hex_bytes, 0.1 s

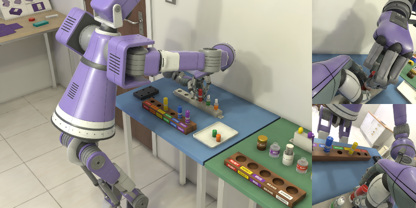R 190 957 1736, -1 100 1, -99 -1 15, 22, tips 14 28 124, 24 66 125, 6 65 125, -10 40 66. L 187 998 1742, 24 53 -81, -96 0 -29, 14, tips 15 -31 124, 24 -60 125, 7 -60 126, -10 -43 56. Base. Camera 1868, -2 51 86, 100 3 0

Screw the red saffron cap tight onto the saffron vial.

8048127FF800800800D0580C8358008007CD8008007C1801800800800800800800800800800FFF800800800800800800800800800800800800800800800
